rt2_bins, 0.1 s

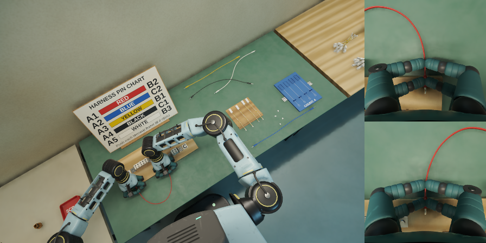R 378 -1 17, -37 0 -93, 2 100 0, 0, tips 19 -6 108, 19 7 109, -19 7 109, -19 -7 109. L 380 172 17, -37 0 -93, 1 100 0, 0, tips 19 6 109, 19 -7 109, -19 -7 109, -19 7 109. Base. Camera 127 -75 1056, 39 -11 -92, -52 -85 -12

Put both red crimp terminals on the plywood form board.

0 128 128 128 128 128 128 255 128 128 128 128 128 128 128 128 128 128 128 128 128 128 128 128 128 128 255 128 128 128 128 128 128 128 128 128 128 128 128 128 128 128
